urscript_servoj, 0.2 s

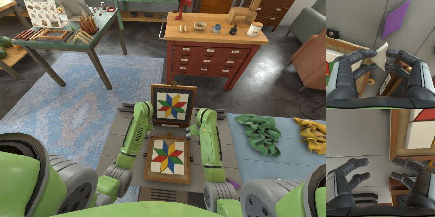R joints -5 -28 50 81 133 131 49, 404 -168 50, 0 1 -100, 3 100 1, 47, tips 19 -32 131, 18 32 130, -18 32 131, -18 -32 131. L joints -12 -15 33 91 126 139 -24, 417 129 54, 0 1 -100, 95 30 0, 18, tips 19 18 131, 18 -16 131, -18 -16 130, -18 17 131. Torso joints 787. Base. Camera 102 6 802, 55 5 -83, 9 -100 0
servoj([-0.0843, -0.4825, 0.8764, 1.4199, 2.3189, 2.2858, 0.8544]) # right
rq_move(159) # right
set_thumb([0.019, -0.032, 0.131]) # right
set_index([0.018, 0.032, 0.130]) # right
set_middle([-0.018, 0.032, 0.131]) # right
set_ring([-0.018, -0.032, 0.131]) # right
servoj([-0.2061, -0.2621, 0.5751, 1.5824, 2.2000, 2.4324, -0.4225]) # left
rq_move(219) # left
set_thumb([0.019, 0.018, 0.131]) # left
set_index([0.018, -0.016, 0.131]) # left
set_middle([-0.018, -0.016, 0.130]) # left
set_ring([-0.018, 0.017, 0.131]) # left
set_torso([0.787])
set_base([0.000, 0.000, 0.0000])

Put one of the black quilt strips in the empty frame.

servoj([0.0156, -0.3217, 0.8013, 1.3418, 2.3031, 2.2968, 1.1377]) # right
set_middle([-0.018, 0.031, 0.131]) # right
servoj([-0.3081, -0.2750, 0.5702, 1.6019, 2.2092, 2.4316, -0.3957]) # left
rq_move(248) # left
set_thumb([0.019, 0.013, 0.128]) # left
set_index([0.018, -0.007, 0.126]) # left
set_middle([-0.018, -0.008, 0.127]) # left
set_ring([-0.018, 0.007, 0.126]) # left
